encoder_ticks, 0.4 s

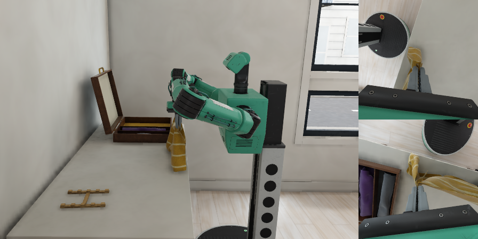R joints 106 60 -77 133 -66 104 -129, 383 -246 254, 1 0 -100, -43 90 0, 2. L joints 118 42 -90 129 117 -91 8, 382 133 252, 0 0 -100, 98 19 0, 3. Torso joints 580. Base. Camera 405 1667 686, -2 -97 -25, -100 1 2
3259,2736,1177,3557,1303,3230,578,2,3387,2525,1025,3520,3383,1010,2144,3,580,0,0,2048

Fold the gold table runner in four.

3252,2723,1174,3537,1290,3231,570,4,3380,2532,1023,3505,3371,1003,2122,0,580,0,0,2048
